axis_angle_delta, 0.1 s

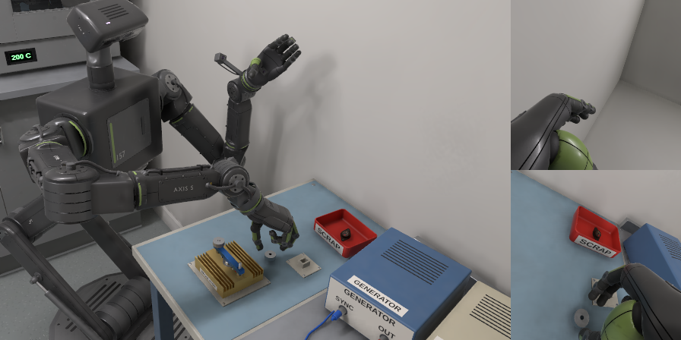R 555 -87 46, 0 0 -100, 79 61 0, 37, tips 15 21 124, 23 73 125, 6 72 125, -10 40 66, -22 39 59. L 418 144 393, 44 -83 33, -48 -53 -69, 96, tips 15 12 123, 21 -106 124, 4 -106 125, -13 -107 122, -28 -104 102. Base. Camera 861 -874 756, -35 78 -52, 90 44 5

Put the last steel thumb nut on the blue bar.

right position: 0.0 0.0 -1.7; gripper: 3.7; thumb: 0.0 0.0 0.0; index: 0.0 0.0 0.0; middle: 0.0 0.0 0.0; ring: 0.0 0.0 0.0; little: 0.0 0.0 0.0
left position: 0.0 0.0 0.0; thumb: 0.0 0.0 0.0; index: 0.0 0.0 0.0; middle: 0.0 0.0 0.0; ring: 0.0 0.0 0.0
base: 0.0 0.0 0.0
